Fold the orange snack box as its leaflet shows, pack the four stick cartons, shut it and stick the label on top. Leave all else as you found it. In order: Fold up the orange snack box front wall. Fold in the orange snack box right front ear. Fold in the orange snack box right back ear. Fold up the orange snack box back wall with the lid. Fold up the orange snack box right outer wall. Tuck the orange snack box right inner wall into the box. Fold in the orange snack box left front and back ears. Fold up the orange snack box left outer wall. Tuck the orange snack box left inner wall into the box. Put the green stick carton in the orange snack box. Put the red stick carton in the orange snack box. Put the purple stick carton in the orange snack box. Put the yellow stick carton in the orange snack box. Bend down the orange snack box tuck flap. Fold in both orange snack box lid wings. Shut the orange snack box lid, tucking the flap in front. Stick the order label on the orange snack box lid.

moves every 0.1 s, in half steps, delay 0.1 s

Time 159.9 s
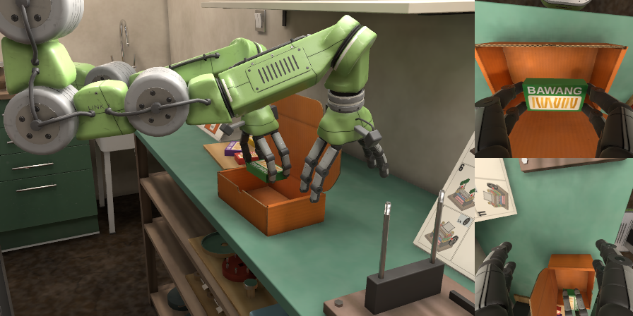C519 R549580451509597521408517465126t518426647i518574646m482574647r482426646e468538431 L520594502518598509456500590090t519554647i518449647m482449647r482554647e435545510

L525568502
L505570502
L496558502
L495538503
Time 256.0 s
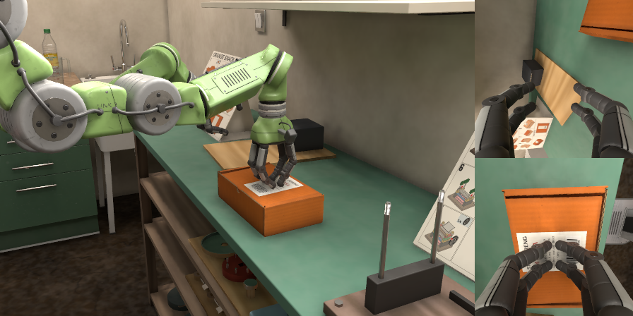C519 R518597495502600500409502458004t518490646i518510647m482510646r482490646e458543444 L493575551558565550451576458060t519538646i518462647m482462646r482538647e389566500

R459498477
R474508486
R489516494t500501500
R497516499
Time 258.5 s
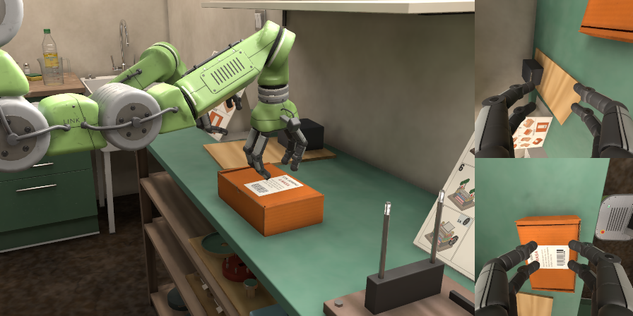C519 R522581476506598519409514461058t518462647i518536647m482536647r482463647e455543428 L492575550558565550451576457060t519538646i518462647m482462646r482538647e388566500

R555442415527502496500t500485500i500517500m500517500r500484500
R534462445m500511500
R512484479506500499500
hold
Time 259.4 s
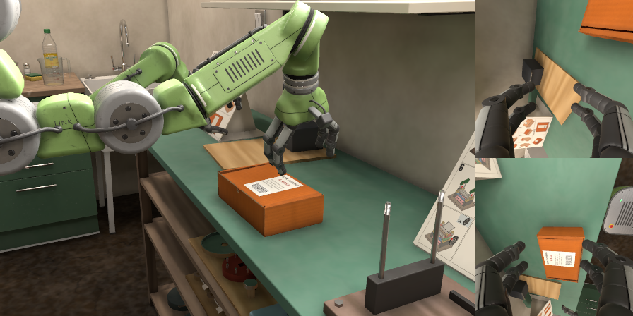C519 R530573465508594532409520464089t518447647i518553647m482553647r482447647e457541421 L492575550558565550451576457060t519538646i518462647m482462646r482538647e388566500

hold
hold
hold
hold
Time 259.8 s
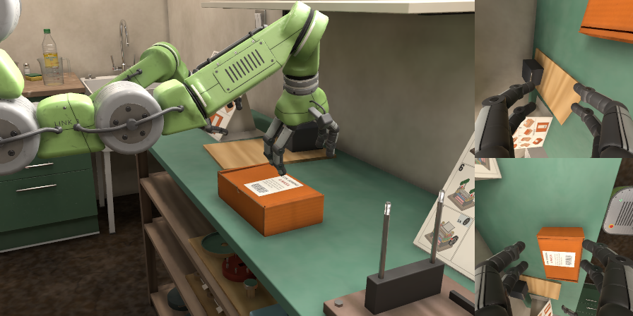C519 R530573465508595532409520464089t518447647i518553647m482553647r482447647e457542421 L492575550558565550451576457060t519538646i518462647m482462646r482538647e388566500

hold
hold
hold
hold
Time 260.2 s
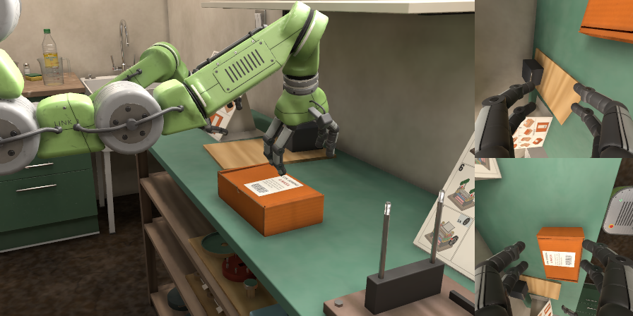C519 R530573465508595532409520464089t518447647i518553647m482553647r482447647e457542421 L492575550558565550451576457060t519538646i518462647m482462646r482538647e388566500

done
